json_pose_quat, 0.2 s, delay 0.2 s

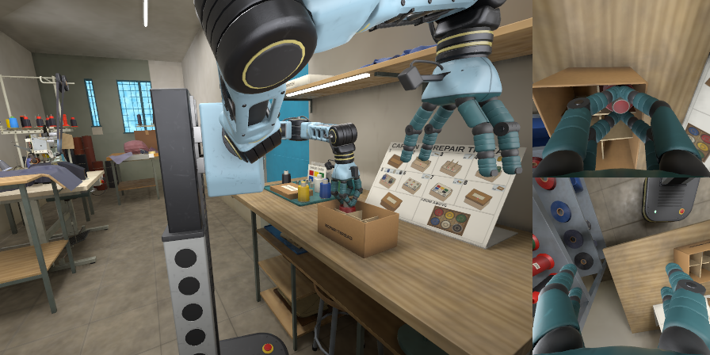R 335 -441 295, 0 0 -100, 0 100 0, 112, tips 19 -66 131, 19 66 131, -19 66 131, -19 -66 131. L 408 -28 100, 12 2 -99, 96 25 12, 0, tips 19 3 130, 19 -6 131, -19 -5 131, -19 4 131. Base. Camera -2 -739 354, 19 96 -20, 98 -20 -5
{"right": {"position": [0.335, -0.441, 0.295], "rotation": [0.001, 0.000, -1.000, -0.001], "gripper": 0.112, "thumb": [0.019, -0.066, 0.131], "index": [0.019, 0.066, 0.131], "middle": [-0.019, 0.066, 0.131], "ring": [-0.019, -0.066, 0.131]}, "left": {"position": [0.408, -0.028, 0.100], "rotation": [0.039, 0.611, 0.789, 0.044], "gripper": 0.000, "thumb": [0.019, 0.003, 0.130], "index": [0.019, -0.006, 0.131], "middle": [-0.019, -0.005, 0.131], "ring": [-0.019, 0.004, 0.131]}, "base": [0.000, 0.000, 0.000]}

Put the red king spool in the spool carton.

{"right": {"rotation": [0.001, 0.000, -1.000, 0.000]}, "left": {"position": [0.409, -0.028, 0.094], "rotation": [0.040, 0.611, 0.789, 0.044], "thumb": [0.019, -0.014, 0.119], "index": [0.019, 0.022, 0.112], "middle": [-0.019, 0.023, 0.111], "ring": [-0.019, -0.023, 0.112]}}
